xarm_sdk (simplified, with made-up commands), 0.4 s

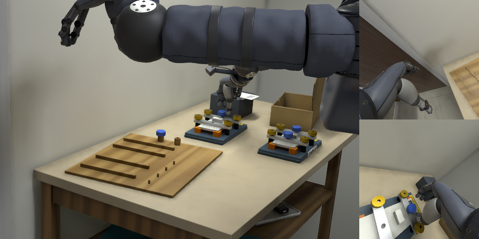R 466 -656 73, 10 -18 -98, 47 -86 21, 39, tips 11 19 124, 24 74 126, 7 74 126, -10 41 66, -21 39 59. L 610 -4 358, 0 0 -100, -100 0 0, 96, tips 15 12 123, 21 -106 124, 4 -106 125, -13 -107 122, -28 -104 102. Base. Camera 71 1142 578, 28 -92 -29, -95 -31 6
right.set_servo_cartesian([466.2, -655.7, 73.1, 167.9, 0.1, 28.6])
right.set_gripper_position(349)
right.move_thumb(10.9, 19.2, 124.3)
right.move_index(24.0, 73.6, 125.6)
right.move_middle(6.8, 73.6, 125.5)
right.move_ring(-10.1, 40.5, 65.6)
right.move_little(-21.3, 38.6, 59.1)
left.set_servo_cartesian([610.4, -3.6, 357.8, 180.0, 0.0, -90.0])
left.set_gripper_position(850)
left.move_thumb(15.1, 12.0, 123.1)
left.move_index(21.1, -105.7, 124.2)
left.move_middle(4.0, -106.2, 125.3)
left.move_ring(-12.5, -106.9, 121.6)
left.move_little(-28.1, -104.4, 102.2)
base.move(0.0, 0.0, 0.0)

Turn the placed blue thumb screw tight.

right.set_servo_cartesian([498.1, -663.2, 73.0, 168.0, -0.1, 28.6])
right.set_gripper_position(333)
right.move_thumb(17.8, 21.5, 124.5)
right.move_middle(6.8, 74.3, 125.5)
right.move_ring(-10.1, 40.5, 65.8)
right.move_little(-21.1, 38.6, 58.8)
left.set_servo_cartesian([611.1, -3.6, 357.5, 180.0, 0.0, -90.0])
base.move(0.1, 0.0, 0.1)
